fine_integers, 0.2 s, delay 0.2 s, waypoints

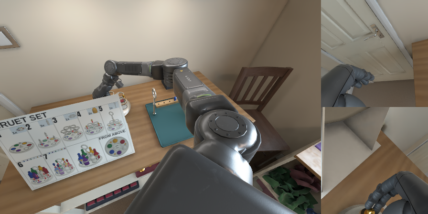R 565 -272 99, 0 0 -100, 36 93 0, 6, tips 15 35 124, 24 55 125, 6 56 126, -10 43 56, -22 42 51. L 567 210 458, 0 0 -100, -100 0 0, 96, tips 15 12 123, 21 -106 124, 4 -106 125, -13 -107 122, -28 -104 102. Base. Head -54 46. Camera 54 -66 603, 39 -56 -73, -81 -59 2
56515,-27209,9881,-5730,-30887,27,578,1492,3452,12429,2398,5488,12524,600,5571,12578,-993,4255,5584,-2203,4216,5115,56663,21008,45819,22189,-22196,-48,9600,1509,1201,12308,2108,-10565,12424,399,-10618,12530,-1252,-10691,12154,-2812,-10437,10222,0,0,0,-9433,8065

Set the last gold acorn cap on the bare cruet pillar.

56592,-27066,9312,-5758,-30879,32,0,1527,4447,12125,2286,5031,12364,544,4987,12348,-1008,4206,5640,-2113,4068,5267,56593,20952,45754,22206,-22204,-18,9600,1509,1201,12308,2108,-10565,12424,399,-10618,12530,-1252,-10691,12154,-2812,-10437,10222,1,37,4,-9403,8065
